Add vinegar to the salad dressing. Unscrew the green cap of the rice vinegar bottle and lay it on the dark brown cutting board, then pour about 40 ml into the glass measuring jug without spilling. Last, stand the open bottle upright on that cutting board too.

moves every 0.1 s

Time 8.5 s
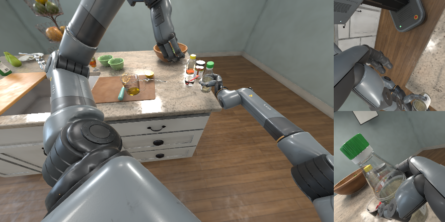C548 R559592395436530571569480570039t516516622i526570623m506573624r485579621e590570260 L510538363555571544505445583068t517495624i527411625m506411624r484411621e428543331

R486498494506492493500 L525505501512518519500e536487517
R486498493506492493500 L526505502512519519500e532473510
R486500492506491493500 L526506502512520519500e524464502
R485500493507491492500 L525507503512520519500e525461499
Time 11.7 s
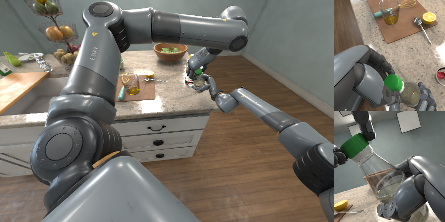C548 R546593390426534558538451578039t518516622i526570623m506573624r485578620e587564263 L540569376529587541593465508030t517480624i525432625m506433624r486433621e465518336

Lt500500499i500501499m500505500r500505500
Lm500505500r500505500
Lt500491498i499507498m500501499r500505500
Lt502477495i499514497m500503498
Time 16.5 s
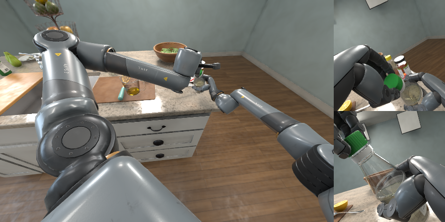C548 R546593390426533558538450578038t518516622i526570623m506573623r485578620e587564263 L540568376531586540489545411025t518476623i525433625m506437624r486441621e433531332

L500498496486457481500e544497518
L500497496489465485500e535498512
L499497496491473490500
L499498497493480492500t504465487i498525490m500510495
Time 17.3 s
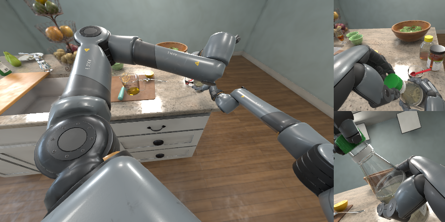C548 R546593390426533558538450578038t518517622i526570623m506573623r485578620e587564263 L539567375530586541566512426025t517476623i525433625m506437624r486441621e451530338

Rt503530493i499485497r499495500
L499497498
L497491495
Ri499485497r500494499 L494484492
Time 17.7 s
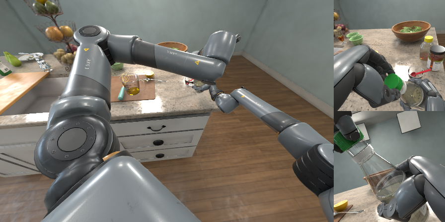C548 R546593390425533558538450578038t517517622i526570624m506573623r485578621e587564263 L539565374530586541565513425025t518476624i525433625m506437624r486441621e451530338

L492478489
L487477492499500501500
L479484503498500502500
L471492516496500503500e473495490
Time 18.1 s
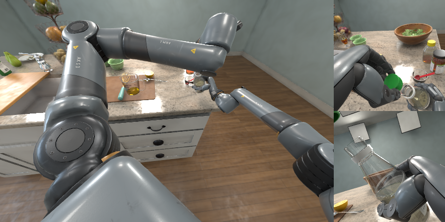C548 R546593390426534558538451578038t518517622i526570624m506573623r485578621e587564263 L533557373529587539565512425025t518476624i525433625m506437624r486441621e446527336

R499499500499501501500 L463497525494501505500e469496487
R499499500498502502500 L458500529492501506500e469498486
R499499499496503503500 L456504530491501507500t503473492i498520493m500507497
R500499499495504504500 L456508531490501508500t503469490i498522493m500508497
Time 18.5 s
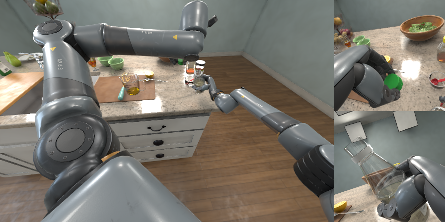C548 R546593390426533558541453578038t518517622i526570624m506573623r485578621e588564262 L518557382523592530563510423025t518476624i525433625m506437624r486441621e433526330

R499500500494504505500 L457512531490501508500t504466488i498524491m500509496
R499500501494504506500 L459516531490501508500t505465487i498525491m500510496
R498500501494505506500 L460520530491501508500
R498501500494505506500 L461524529491501508500
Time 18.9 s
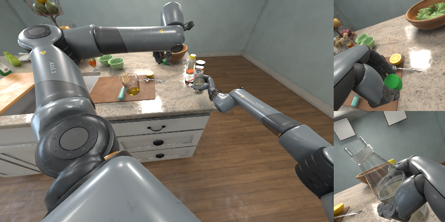C548 R546594391427532561551465579038t518517622i526570624m506573623r485578621e589565261 L497565397510599514561505421025t516476623i525433625m506437624r486441621e427528327

R499500499493505506500 L463528528492501507500t505466488i498524491
R499500500493505506500 L466532526493501506500
R499501500494505506500t502530494i499485497r499494499 L468536524494501505500t506465487
R497502500494505506500 L471540521496500503500
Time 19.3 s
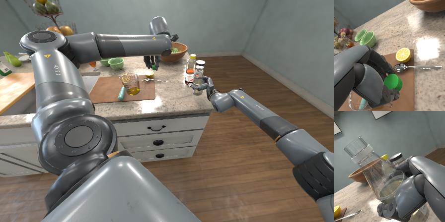C548 R545595391429531563559479578038t517517622i526570624m506573623r485578621e589569260 L482579408501600501559500419025t516476623i525433625m506437624r486441621e426531327

R497502500493505506500 L475544518498500501500e499505501
R498502501494505506500 L480546514
R499503501494504506500 L485544510501500500500
R498505500494504506500 L490542506
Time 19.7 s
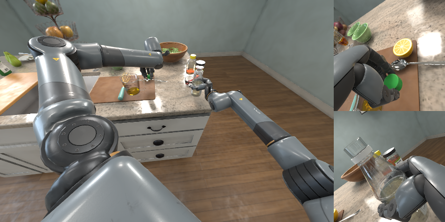C548 R545597392431531565566492575038t516517622i526570624m506573623r485578621e587576259 L473598415500600499559499419025t516476623i525433625m506437624r486441621e426534328

R499506500495504504500 L494536504
R499508500497503503500 L498529501t506467488
R499506500499501501500 L500520500t506474492i498520493m500508497
R500505499 L499512499t505475493i498519494m500507497
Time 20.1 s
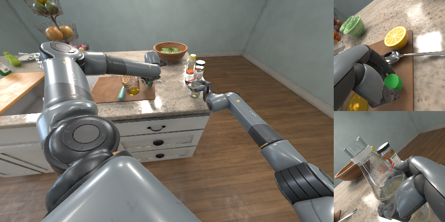C548 R544600392432531566569499572038t516517622i526570624m506573623r485578621e585580259 L471611416500600500559500419025t517476624i525433625m506437624r486441621e427538330

L499505499
R500500499 L500501499
hold
hold
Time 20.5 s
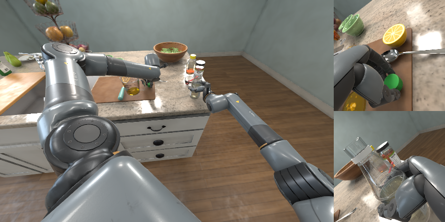C548 R544601392432531566569499572038t516517622i526570624m506573623r485578621e584580259 L471613416500600500559500419025t517477624i525433625m506437624r486441621e427538330

hold
hold
R500498499
R500498498
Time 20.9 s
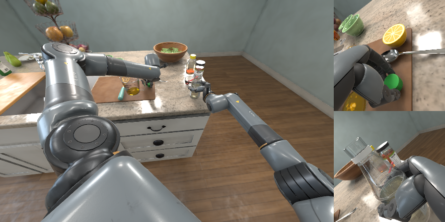C548 R544601392432531566569499572038t516517622i526570624m506573623r485578621e584580259 L471613416500600500559500419025t517477624i525433625m506437624r486441621e427538330

Rt505530494i499485497r499494499
Ri499485497r499494499
Ri499485497r499494499
Ri499485497r499494499
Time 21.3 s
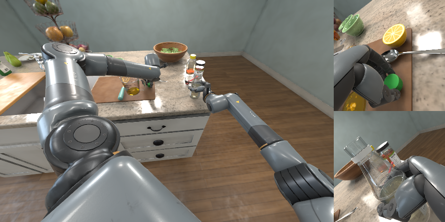C548 R544601392432531566569499572038t517517622i526570624m506573623r485578620e585580259 L471613416500600500559500419025t517477624i525433625m506437624r486441621e427538330

Ri499485497r499494499 L500501499
Ri499485497r499494499 L500503499
Rt503530494i499485497r499494499 L500505499
Ri499485497r499494499 L500506500
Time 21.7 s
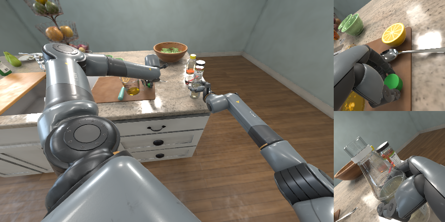C548 R544601392432531566569499572038t517517622i526570624m506573623r485578620e585580259 L471614416500600500559500419025t517477624i525433625m506437624r486441621e427539330

Ri499485497r499494499 L500506500
Ri499485497r499494499 L500499499t504471491i498521493m500507497
Ri499485497r499494499
Ri499485497r499494499
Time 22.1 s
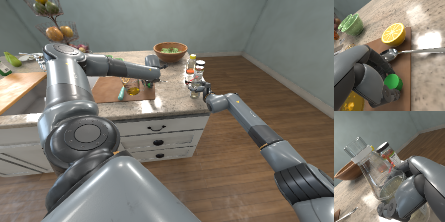C548 R544601392432531566569499572038t517517622i526570624m506573623r485578620e585580259 L471614417500600500559500419025t517477624i525433625m506437624r486441621e427539330

Ri499485497r499494499
Ri500485497r499494499
Ri500485497r499494499
R500500500i500485497r499494499 Lt502482495i499513496m500505498
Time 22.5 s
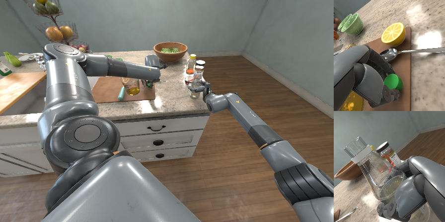C548 R544601392432531566569499572038t517517622i526570624m506573623r485578620e585580259 L471615417500600500559500419025t517477624i525433625m506437624r486441621e427539330

R501502499500500501500i500485497r499494499 Lt500497500i500502500m500501500
R501504499i500485497r499494499 Lt500501500i500499500m500499500r500499500
R501505499499500501500i500485497r499494499 Lt500501500i500498500m500499500r500498500
R500504500i500485497r499494499 Lt501501500i500498500m500498500r500497500
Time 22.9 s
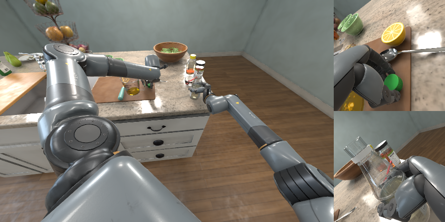C548 R544603392431530566569500572038t517517622i526570624m506573623r485578620e584580259 L471615416500600500559500419029t516479624i525432626m506435624r486441621e427539330

R500504500500500500500i500485497r499494499 Lt500502500i500498500m500497500r500497500
R500499499i500485497r499494499 Lt500506500i501493500m500491500r499490500
Ri500485497r499494499 Li501493499m500490500r499488500
Ri500485497r499494499 Lt500502500r499490500
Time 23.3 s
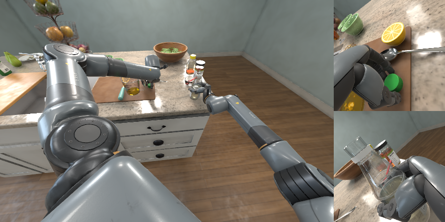C548 R545603392431530566569500572038t517517622i526570624m506573623r485578620e585580259 L471615417500600500559500419038t517483624i526427626m506429624r486433621e428539330

Ri500485497r499494499 Lr499493500
Ri500485497r499494499
Ri500485497r499494499 Lt500499500
Rt501520497i500490498m500493498r499496499 L500497500t500502500i500497500m500497500r500496500
